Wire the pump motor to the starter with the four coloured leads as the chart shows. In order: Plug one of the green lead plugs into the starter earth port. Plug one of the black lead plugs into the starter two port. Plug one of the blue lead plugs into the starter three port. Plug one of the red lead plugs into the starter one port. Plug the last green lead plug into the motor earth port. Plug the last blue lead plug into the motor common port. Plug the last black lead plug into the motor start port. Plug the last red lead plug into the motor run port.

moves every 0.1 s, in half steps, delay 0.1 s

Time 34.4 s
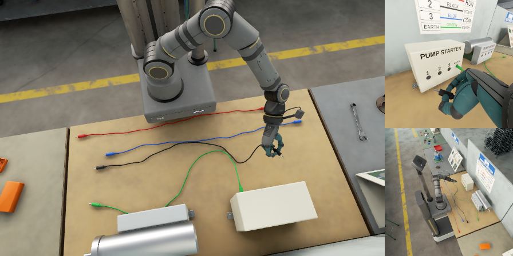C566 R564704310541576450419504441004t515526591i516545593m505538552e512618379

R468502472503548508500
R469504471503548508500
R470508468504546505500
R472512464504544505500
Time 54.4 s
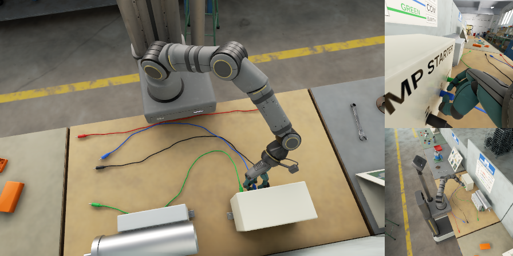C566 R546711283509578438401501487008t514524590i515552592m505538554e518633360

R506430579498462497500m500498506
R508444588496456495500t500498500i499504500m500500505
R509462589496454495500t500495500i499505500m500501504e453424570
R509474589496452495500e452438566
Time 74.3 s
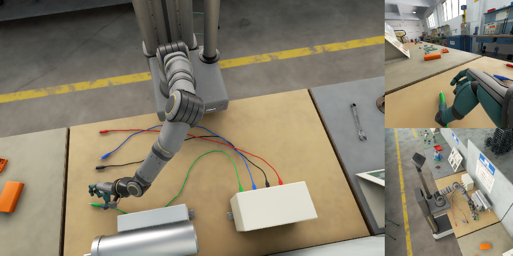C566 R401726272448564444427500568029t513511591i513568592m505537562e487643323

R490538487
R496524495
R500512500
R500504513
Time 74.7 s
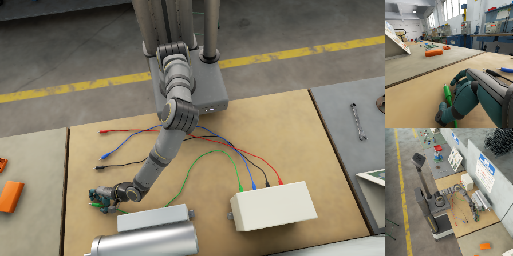C566 R400730271448564444426500568029t513511591i513568592m505537562e485648321

R503500526
R506498536
R507498541
R506498543
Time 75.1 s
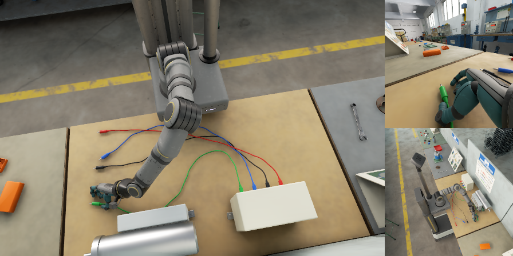C566 R401730276448564443426500568029t513511591i513568592m505537562e488647322

R508500542
R507500541e532504505
R506496536500502500500
R507480525500506500500
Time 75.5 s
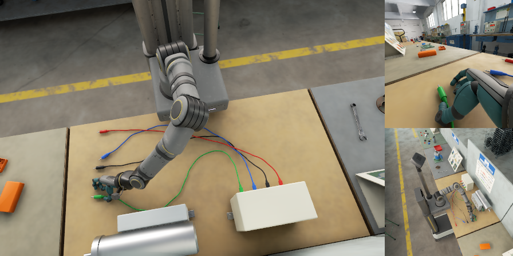C566 R402730283448564444426500568029t513511591i513568592m505537562e493647323

R508464514500512500500t500503500i500497500
R513454507500522500500t501506500i500495500
R521454507500530500500i500495500
R525464506500534500500i500495500
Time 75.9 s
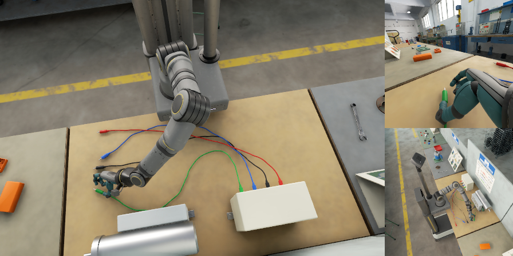C566 R405723285442564450435501576021t514516591i513563592m505537562e491640325

R528474506500536500500
R525484506502534499500
R522488505502530499500t499497500
R515492503500524500500t500501499i501496499m500500499
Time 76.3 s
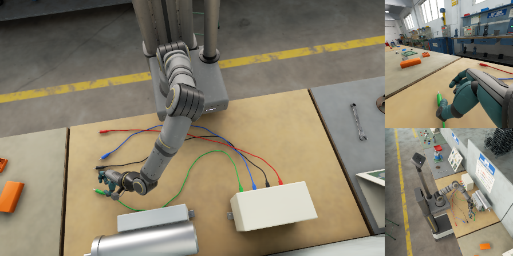C566 R408720287434564461449500586020t514517591i514561592m505537562e488636326

R512494503500518500500i500500499m500499500
R507498502500512500500i500498499
Ri499502501
hold
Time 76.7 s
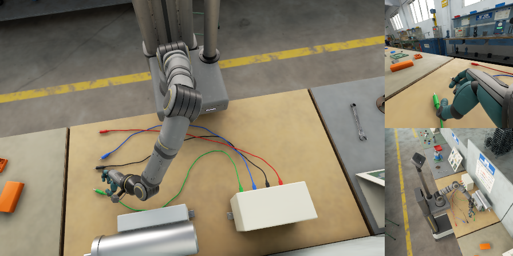C566 R409720288431564467457500590017t514518590i514559591m505536562e487637325

hold
Ri500501500m500501500
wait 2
R483512491500490500500t499494501i499505500
R465524482500480500500t498493501i499507500
R454540477500474500500
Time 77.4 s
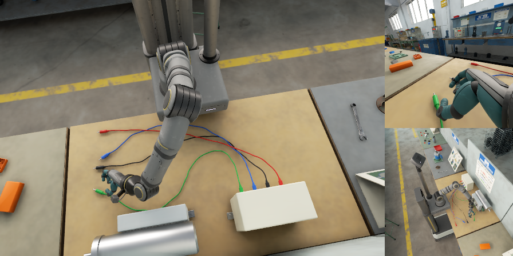C566 R407721286432564464453500588024t513514591i513565592m505537562e486638325

R456546479500474500500t499497500
R469546486500482500500e499544486
R483540491500488500500e501538489
R492528496t501500500
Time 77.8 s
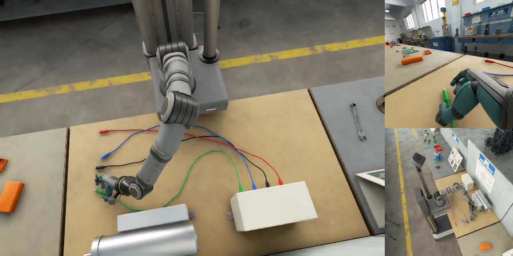C566 R402728283437564457444500583029t512511591i513568592m505537562e485645322

hold
hold
hold
hold
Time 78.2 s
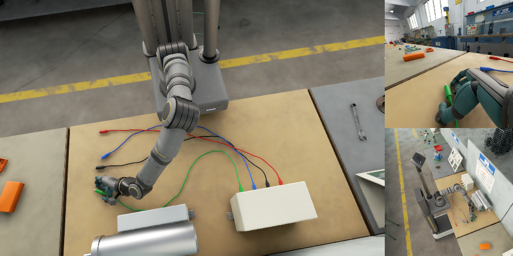C566 R401731283437564456442500582028t513511591i513568592m505537562e485646322

R501498502
R504498512
R511498524
R514500534
R515500539
R515500539
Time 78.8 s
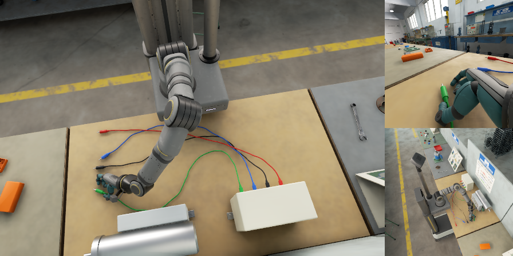C566 R403731287438564456442500582028t513511591i513568592m505537562e488645323

R514498540
R515498539
R513496536
R514482524500506500500
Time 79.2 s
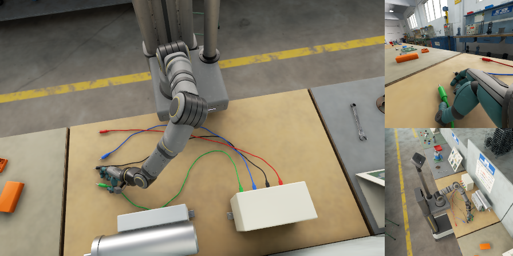C566 R406730294438564456442500582028t513511591i513568592m505537562e492643324

R513464513500512500500t500503500i500497500
R518452504500522500500t501506500i501495500
R521454501500532500500i501495500
R527464499500538500500i500495500
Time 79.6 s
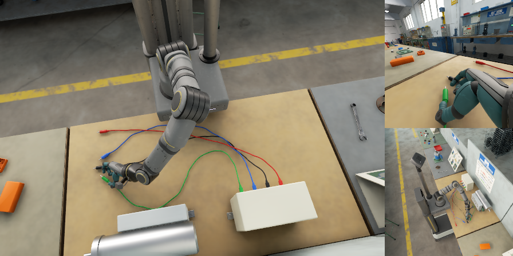C566 R408724296433564462451500587022t514516591i514564592m505537562e491636326

R526474500500538500500i500497500
R526484500502534499500e472496497
R521488501502530499500t499497499e466498496
R517492499500526500500t500501499i501496499m500500499e466498496
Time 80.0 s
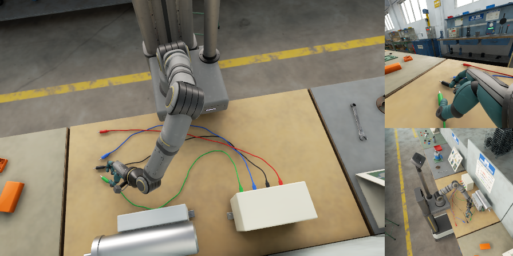C566 R412721297428564475467500595019t514517591i514561592m505537562e487635326

R513494500500520500500t500501500i500500499m500499500e473502495
R507498499500512500500t500502500i500498499e485502497
Ri500502500
hold
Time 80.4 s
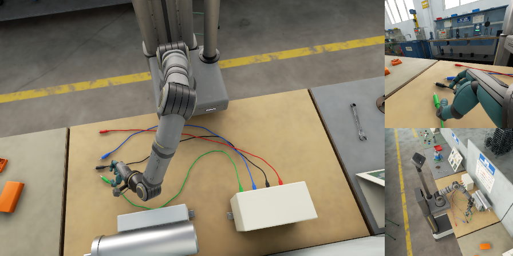C566 R414720297425564483478500598017t514518590i514559591m505536562e483635326

hold
hold
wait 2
R486504498500492500500t500494500i499506500
R472512497500482500500t499493500i499507500
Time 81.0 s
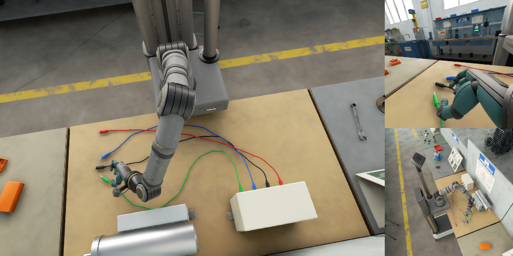C566 R413720297426564482476500597022t514515590i514564591m505536562e483635326

R456522496500472500500
R453528496500468500500
R456536496500470500500
R462538497500474500500
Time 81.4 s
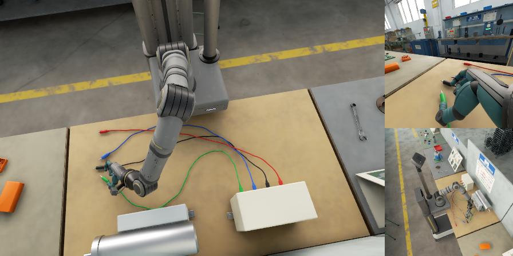C566 R406725296430564470460500592027t513512590i513567591m505536562e483636325

R473540498500482500500
R484534500
R493522501500494500500
hold
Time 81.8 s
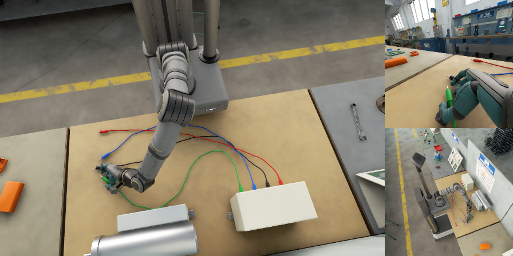C566 R403730295432564465454500589028t513512590i513567591m505536562e482641323

hold
hold
hold
R501500502
R507500509
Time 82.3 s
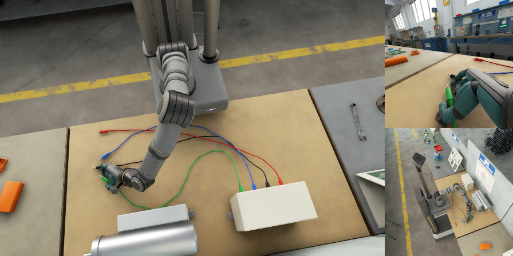C566 R403731295432564465454500589028t513512590i513567591m505536562e483641323

R516500520
R521500530
R524498534
R523500535
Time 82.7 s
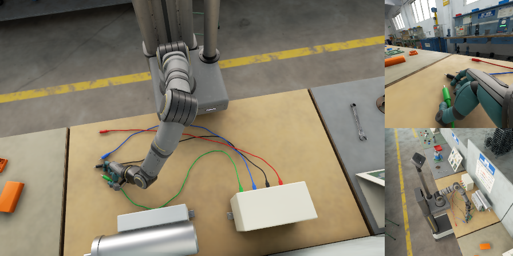C566 R406731299432564465454500589028t513511590i513567591m505536562e485639324

R524500534
R523500533
R521496530500502500500
R516482520500506500500
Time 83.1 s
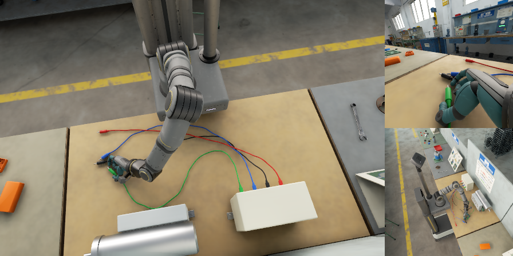C566 R410731305432564465454500589028t513511590i513567591m505536562e489637326

R511468511500512500500t500502500i500497500
R512462503500520500500t501505500i500495500
R514464502500530500500
R516470500500536500500i501496500
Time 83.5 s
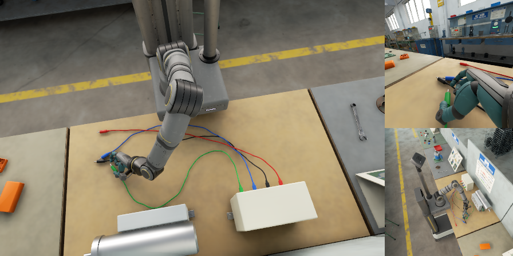C566 R412725307429564471462500593022t513515590i513563591m505536562e487632327

R516474500500542500500t500502500
R517480499500542500500
R519484498500542500500t500501500e465506494
R517488499500540500500i500497499e459508494
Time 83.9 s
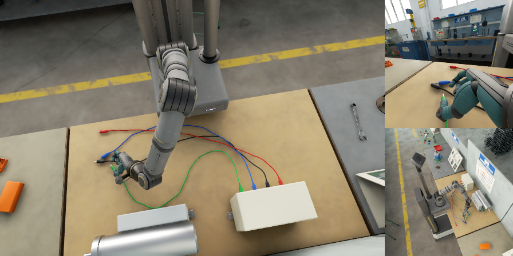C566 R415721307424564489485500599019t513517590i514561591m505536562e483632327

R514492499500536500500i499500500e455508495
R513494500500532500500t500503499i500497499m500501499e461508495
R510496500502526499500t500501500i500501501m500501500e466508496
R508496501502522499500e472508497
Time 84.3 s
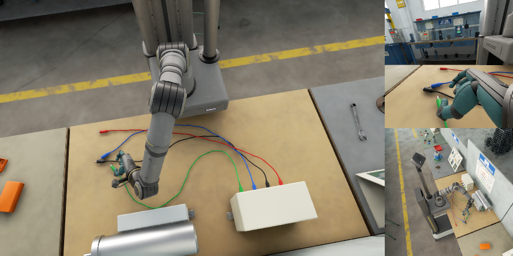C566 R418720308424564505506500600016t514519590i514560591m505537562e476633326

R506496501500516500500t500499501
R503498500500510500500t500499500
hold
hold
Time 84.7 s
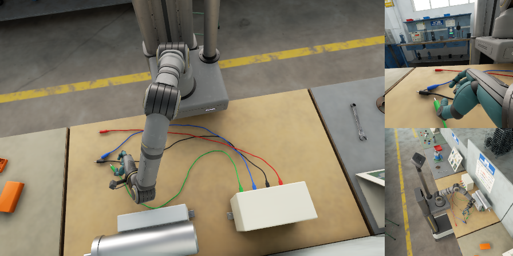C566 R418720308424564509512500599018t513518590i514561592m505537562e474634326

hold
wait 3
R493502511500510500500e478502502
R489504521500522500500e458506502
R481508530500534500500e441514503
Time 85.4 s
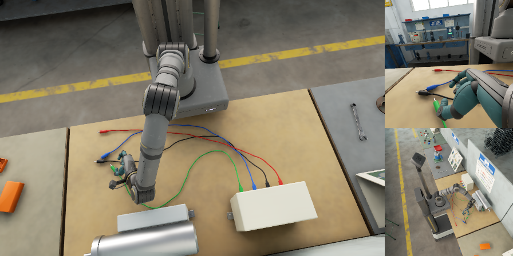C566 R418720310424564513517500599018t513518590i514561592m505537562e471635326

R479512532500542500500e436522502
R478514527500544500500e433530502
R479516519500546500500e431538503
R480518513500546500500e432546505
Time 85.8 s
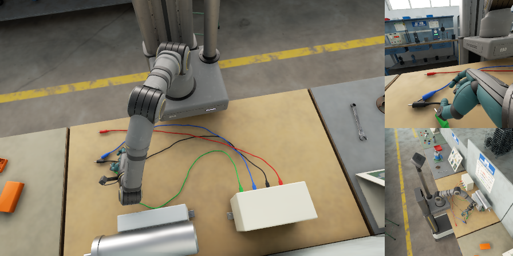C566 R414722315430564530540500592018t513518590i514561592m505537562e460639326

R481522505500546500500e437558504
R484526492500544500500e439570507
R485530478500540500500e447586506
R492530463500530500500e460598504
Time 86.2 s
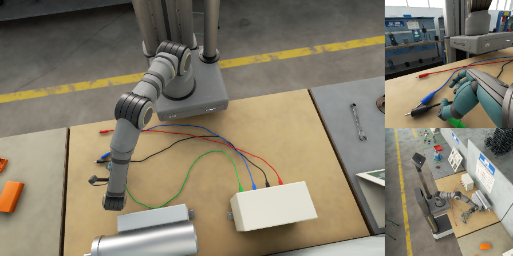C566 R412726315440564547562500579018t513518590i514561592m505537562e450650326

R497528454498522501500t501502500i500497500
R502524458498514501500t501505500i500495500
R502520468
R502514480i500495500
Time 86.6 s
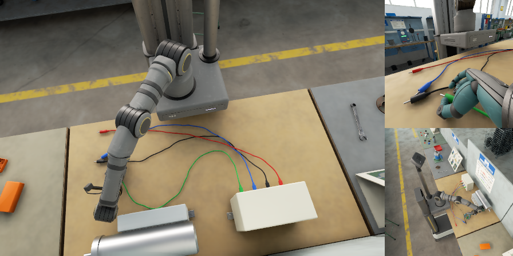C566 R412731308445564553570500572012t514522590i514557592m505537562e448667326

R501506489500500500500t500499500i501495500
Rt499497500i500495500
Ri500495500
Ri500495500
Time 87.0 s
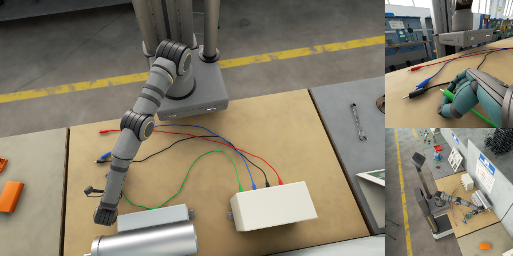C566 R412731307445564554570500571011t515520590i515550592m505537562e449671326

Ri500495500
Ri500495500
Ri500495500
R500502500i500497500
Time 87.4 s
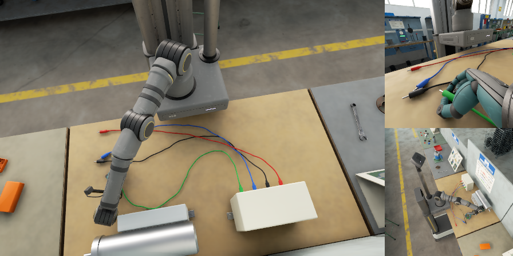C566 R412731307445564554570500571008t515520590i516546592m505537562e449671326

R500500500t500504499i501497498m500499499
R500488500t500509498i501494496m500500497
R500472500t501511497i502492494
R500454500t500507497i501493495m500500497
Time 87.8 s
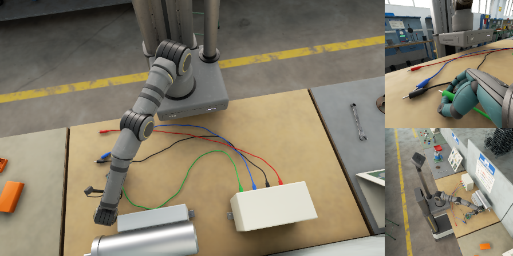C566 R412729307445564554570500572005t515524591i516545592m505538560e449668326

R500448500t500505497i502494495
R500458500t499504497m500500497
hold
Ri500493496m500500498
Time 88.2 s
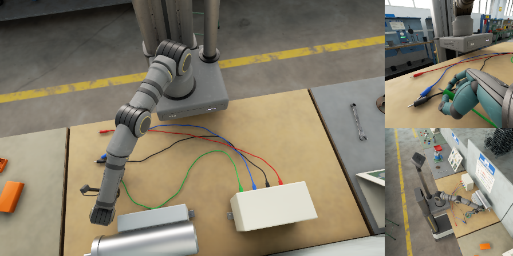C566 R412723307445564553570500572004t514526590i518546591m505538558e448661326

Rm500500498
Rt501499500i499495498m500500498
Rm500500498
Rm500500498
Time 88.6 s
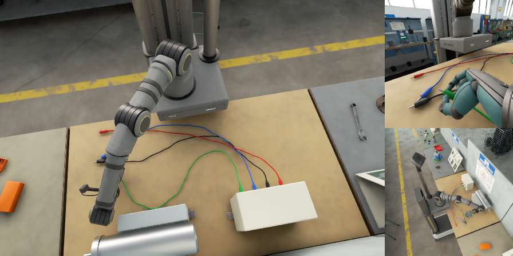C566 R412723307445564553570500572005t514524590i516545592m505538555e448660326

Rm500500498
hold
hold
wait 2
R498518504
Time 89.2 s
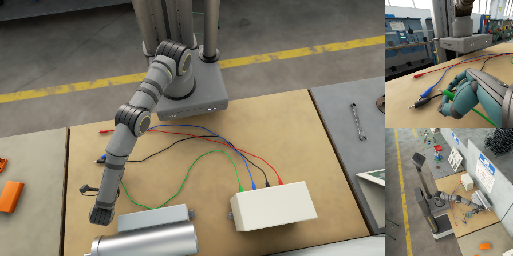C566 R412723307445564553570500572005t515523590i516545592m505538553e448661326

R498536507i500498498
R500546503i500499500
R500542497t500499500i500501500
R502526493t500498500i500501500
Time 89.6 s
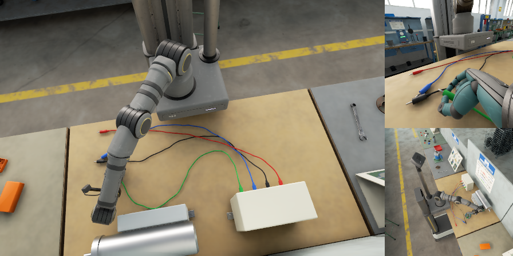C566 R412729307445564554570500571006t515523590i516546592m505538553e448666326

Rt500497500i500501499
Rt500497500i500502499
R500500500t499495500i499507500m500500501
Rt499493500i499513500m500499504
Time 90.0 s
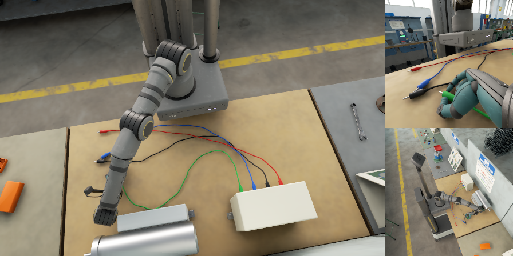C566 R412731307445564554570500572012t514519590i516549591m505538553e449669326

Rt499496500i498511500m500500505
Rt500499500i499507500m500500505
R500496500t500503500m500500505
R501482504m500499504
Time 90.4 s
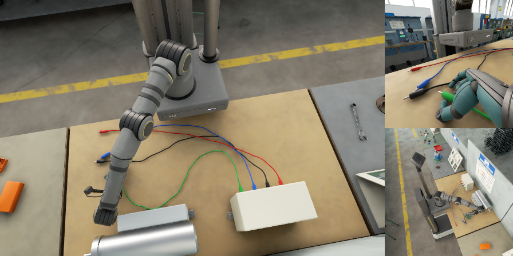C566 R412731307445564553570500572020t514516590i514560591m505537560e449669326

R502466509
R505452519
R507448528
R509454534
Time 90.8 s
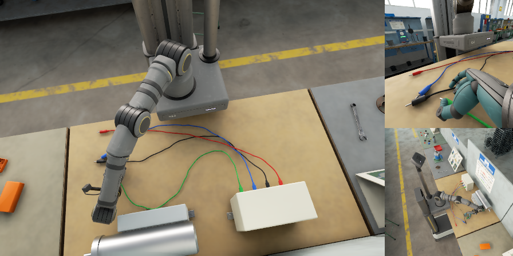C566 R413723310445564553570500572018t514518590i514560591m505536562e447658327

R510464533
R507478522
R504490512
hold
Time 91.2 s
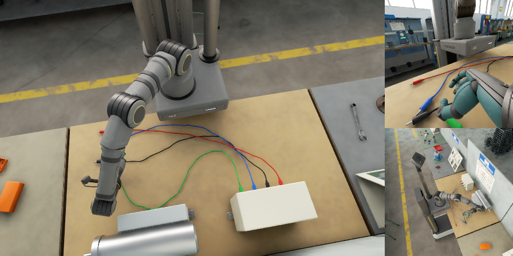C566 R414720314445564553570500572018t514518590i514560591m505536562e447648328

hold
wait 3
R503500500 B500499500
R507498499 B500497500
R514498502 B500494500
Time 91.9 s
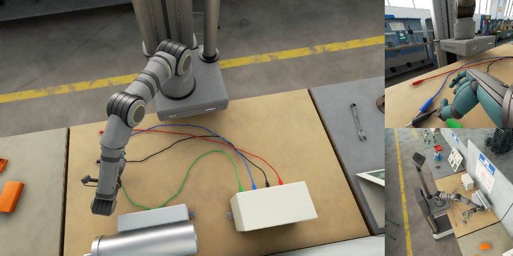C566 R414720314445564553570500572018t514518590i514560591m505536562e446648328

R520498502 B500491500
R525500503 B499488500
R531500504 B499486500
R534500504 B499484500
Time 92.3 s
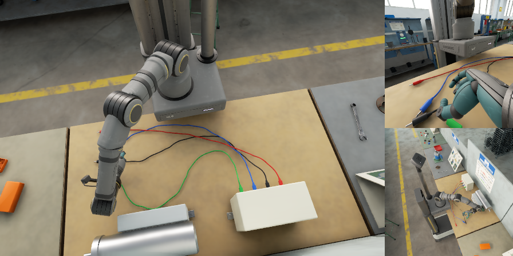C566 R413720314445564553570500572018t514518590i514560591m505536562e443646328

R537500504 B500484500
R537500504 B500485500
R534500504 B500487500
R529498505 B499489500
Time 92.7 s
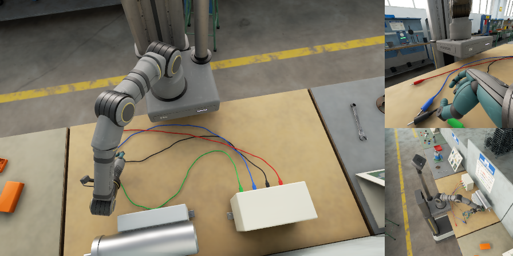C566 R413720314445564553570500572018t514518590i514560591m505536562e439643327

R521498504 B499491500
R515498503 B500494500
hold
hold
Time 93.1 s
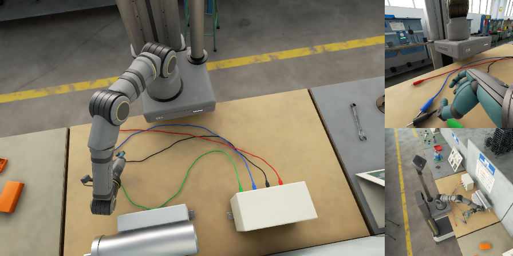C566 R413720314445564553570500572018t514518590i514560591m505536562e437642326

hold
hold
hold
hold
hold
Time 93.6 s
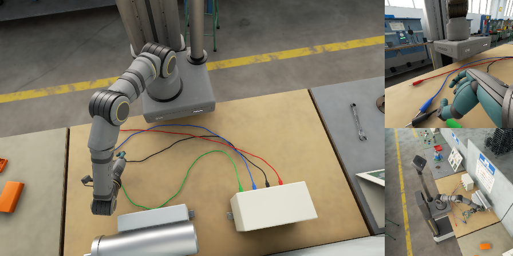C566 R414720314445564553570500572018t514518590i514560591m505536562e437642326

hold
R495518484500506500500
R490538467500510500500
R489552453500510500500e488598484
R491554453500508500500t500502500i500497500
R496546465t500505500i500495500
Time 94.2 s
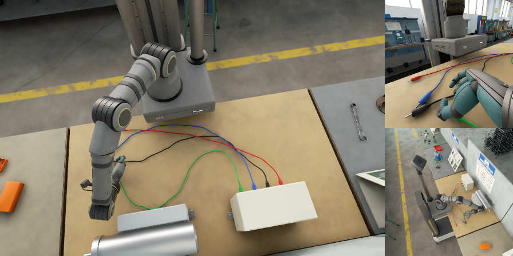C566 R413726308448564556573500568017t514518590i514560591m505536562e436655324

R498540481
R501526492i501495500
Rt501502500i501495500
Rt500502500i500495500
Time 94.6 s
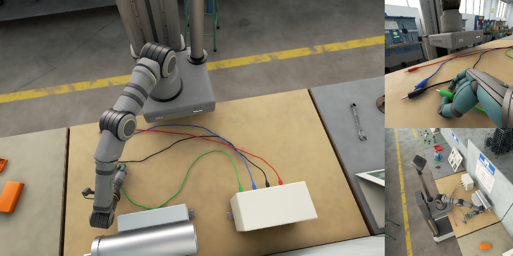C566 R412731305449564557574500567011t515522590i515555591m505536562e437663323

Rt500503500i500495500
Rt499499500i500495500
Rt499498500
Ri501496501
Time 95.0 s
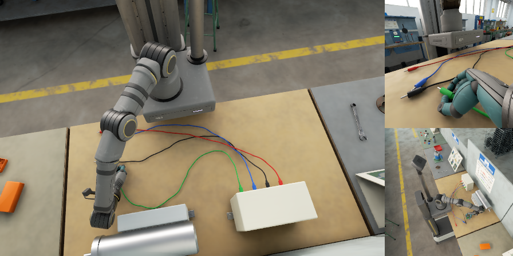C566 R412731305449564557574500567006t515523590i515549591m505536562e437663323

Ri500496500
hold
R499500498t499504499i500498498
R499488498t500509497i501495496m500500498
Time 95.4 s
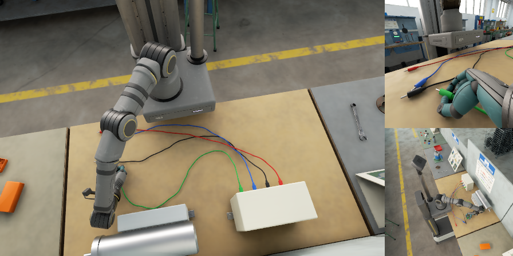C566 R412731305449564557574500567006t515522590i516546592m505536562e437663323

R499472498t501512496i502492495m500500497
R500454500t500508497i501493496
R501448502t500505497i501494496m500500497
R501460502i500494496m500500497
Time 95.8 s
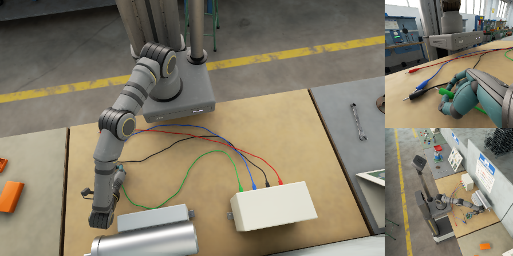C566 R412726305448564556574500567003t515526590i516546591m505537559e436657324

R500478500
R500492500m500500498
hold
Rm500500498
